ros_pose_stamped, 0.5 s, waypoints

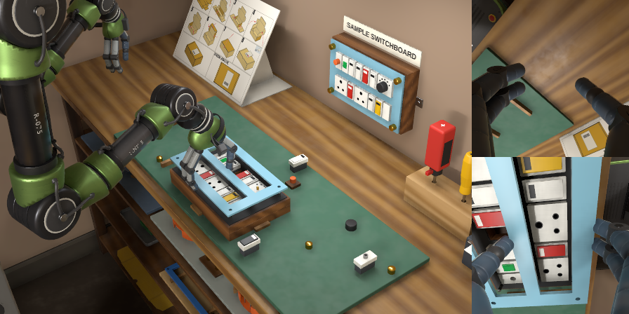R 436 -139 94, 1 0 -100, -100 0 -1, 85, tips 0 -50 145, 12 52 147, -12 52 147. L 461 386 166, 0 0 -100, 73 69 0, 56, tips 0 37 146, 12 -36 146, -12 -36 147. Base. Camera -131 -1194 1006, 42 69 -59, 83 -55 -6
right_pose: {position: {x: 0.4360, y: -0.1389, z: 0.0942}, orientation: {x: -0.706, y: 0.708, z: -0.003, w: 0.004}}
right_gripper: {position: 0.0846}
right_thumb: {thumb_x: 0.0000, thumb_y: -0.0496, thumb_z: 0.1450}
right_index: {index_x: 0.0115, index_y: 0.0521, index_z: 0.1465}
right_middle: {middle_x: -0.0115, middle_y: 0.0521, middle_z: 0.1465}
left_pose: {position: {x: 0.4611, y: 0.3856, z: 0.1659}, orientation: {x: -0.396, y: -0.918, z: 0.001, w: 0.001}}
left_gripper: {position: 0.0559}
left_thumb: {thumb_x: 0.0000, thumb_y: 0.0372, thumb_z: 0.1457}
left_index: {index_x: 0.0115, index_y: -0.0357, index_z: 0.1463}
left_middle: {middle_x: -0.0115, middle_y: -0.0359, middle_z: 0.1465}
base: {forward: 0.0000, left: 0.0000, turn_left: 0.000}

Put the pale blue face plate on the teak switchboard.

right_pose: {position: {x: 0.4368, y: -0.1376, z: 0.0901}, orientation: {x: -0.706, y: 0.708, z: -0.005, w: 0.001}}
right_gripper: {position: 0.0699}
right_thumb: {thumb_x: 0.0000, thumb_y: -0.0158, thumb_z: 0.1400}
right_index: {index_x: 0.0115, index_y: 0.0230, index_z: 0.1445}
right_middle: {middle_x: -0.0115, middle_y: 0.0230, middle_z: 0.1445}
left_pose: {position: {x: 0.4610, y: 0.3857, z: 0.1658}, orientation: {x: -0.396, y: -0.918, z: 0.001, w: 0.001}}
left_gripper: {position: 0.0563}
left_thumb: {thumb_x: 0.0000, thumb_y: 0.0369, thumb_z: 0.1458}
left_index: {index_x: 0.0115, index_y: -0.0361, index_z: 0.1464}
left_middle: {middle_x: -0.0115, middle_y: -0.0362, middle_z: 0.1466}
base: {forward: 0.0000, left: 0.0001, turn_left: 0.000}
